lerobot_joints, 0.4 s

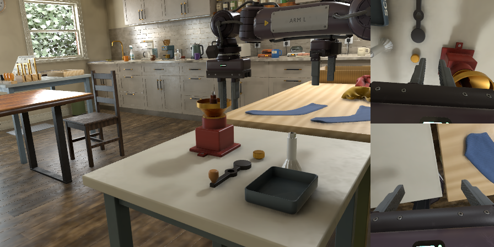R joints -4 -7 -1 106 -31 -104 30, 417 -153 996, 0 0 -100, 0 -100 0, 110. L joints 16 -1 -8 79 16 -95 88, 532 193 964, 0 0 -100, 99 11 0, 24. Torso joints 945. Base. Camera 21 873 1127, 69 -68 -24, -71 -70 -6
{"right_j1.pos": -4.3, "right_j2.pos": -7.1, "right_j3.pos": -1.0, "right_j4.pos": 106.5, "right_j5.pos": -30.8, "right_j6.pos": -104.1, "right_j7.pos": 30.5, "right_grip.pos": 100, "left_j1.pos": 16.0, "left_j2.pos": -0.6, "left_j3.pos": -7.7, "left_j4.pos": 79.2, "left_j5.pos": 15.7, "left_j6.pos": -95.2, "left_j7.pos": 88.4, "left_grip.pos": 22, "t1.pos": 945.2, "forward.pos": 0.0, "left.pos": 0.0, "turn_left.pos": 0.0}

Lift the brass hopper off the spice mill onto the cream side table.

{"right_j1.pos": -4.4, "right_j2.pos": -7.1, "right_j3.pos": -1.0, "right_j4.pos": 106.6, "right_j5.pos": -30.8, "right_j6.pos": -104.1, "right_j7.pos": 30.5, "right_grip.pos": 100, "left_j1.pos": 26.6, "left_j2.pos": -4.6, "left_j3.pos": -12.9, "left_j4.pos": 68.4, "left_j5.pos": 17.5, "left_j6.pos": -95.5, "left_j7.pos": 92.7, "left_grip.pos": 22, "t1.pos": 945.2, "forward.pos": -0.1, "left.pos": -0.2, "turn_left.pos": 0.0}
